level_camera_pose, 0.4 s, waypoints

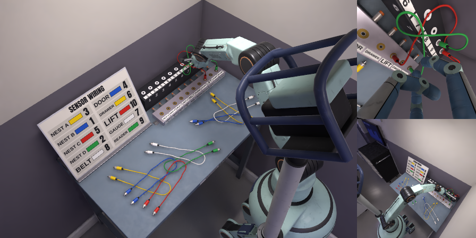R 108 1091 1160, 0 83 56, 34 -53 78, 26, tips 0 29 102, 15 8 147, -15 9 147. Base. Camera 1240, 0 80 60, 100 0 0
R527773540500583556534447578026t500500500i500500500m500500500 B500500500

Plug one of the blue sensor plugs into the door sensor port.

R535775515486596523558489581026 B501500500
